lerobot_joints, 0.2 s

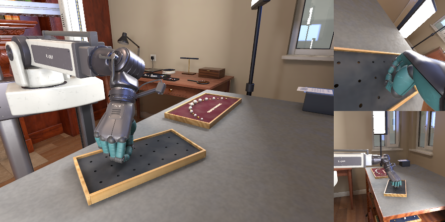R joints -18 88 25 -31 -73 68, 613 97 15, -3 4 -100, 72 -70 -5, 0, tips 18 38 104, 20 54 103, 7 34 79, -8 30 72, -17 31 64. Torso joints 601. Camera 998 -50 282, -77 53 -34, 57 82 -2
{"j1.pos": -17.9, "j2.pos": 87.6, "j3.pos": 25.1, "j4.pos": -31.2, "j5.pos": -72.6, "j6.pos": 67.7, "grip.pos": 0, "thumb_x.pos": 18.0, "thumb_y.pos": 38.0, "thumb_z.pos": 104.0, "index_x.pos": 19.9, "index_y.pos": 54.0, "index_z.pos": 103.0, "middle_x.pos": 6.6, "middle_y.pos": 34.0, "middle_z.pos": 79.4, "ring_x.pos": -8.5, "ring_y.pos": 29.9, "ring_z.pos": 72.2, "little_x.pos": -17.3, "little_y.pos": 30.9, "little_z.pos": 63.9, "t1.pos": 601.2}

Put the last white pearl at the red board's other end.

{"j1.pos": -17.9, "j2.pos": 88.9, "j3.pos": 24.7, "j4.pos": -31.0, "j5.pos": -73.7, "j6.pos": 67.1, "grip.pos": 0, "thumb_x.pos": 18.2, "thumb_y.pos": 39.6, "thumb_z.pos": 102.4, "index_x.pos": 20.4, "index_y.pos": 51.7, "index_z.pos": 101.8, "middle_x.pos": 6.6, "middle_y.pos": 34.0, "middle_z.pos": 78.5, "ring_x.pos": -8.6, "ring_y.pos": 29.4, "ring_z.pos": 70.1, "little_x.pos": -16.7, "little_y.pos": 31.1, "little_z.pos": 64.2, "t1.pos": 601.2}
